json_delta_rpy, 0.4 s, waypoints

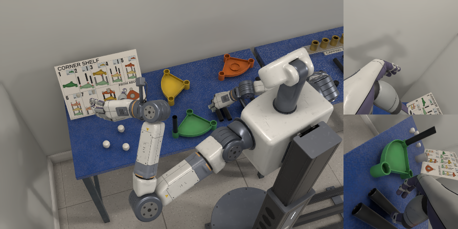R 468 -64 62, 39 -10 -92, 26 97 0, 38, tips 15 20 124, 23 73 126, 6 74 125, -10 40 66, -21 39 60. L 394 500 617, 89 -9 -45, -11 -99 -3, 96, tips 15 12 123, 21 -106 124, 4 -106 125, -13 -107 122, -28 -104 102. Base. Camera -434 703 1632, 51 -28 -81, -52 -86 -3

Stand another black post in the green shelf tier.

{"right": {"position": {"x": 7.8, "y": -1.9, "z": -17.9}, "rotation": {"roll": 0.0, "pitch": 0.1, "yaw": -0.1}, "grip": 0.41, "thumb": {"thumb_x": 0.1, "thumb_y": 0.0, "thumb_z": 0.0}, "index": {"index_x": 0.0, "index_y": -0.1, "index_z": 0.0}, "middle": {"middle_x": 0.0, "middle_y": 0.1, "middle_z": 0.0}, "ring": {"ring_x": 0.0, "ring_y": 0.1, "ring_z": -0.9}, "little": {"little_x": 0.4, "little_y": 0.5, "little_z": -0.4}}, "left": {"position": {"x": 0.3, "y": 0.2, "z": 0.0}}, "base": {"forward": -0.2, "left": -0.7, "turn_left": 0.0}}
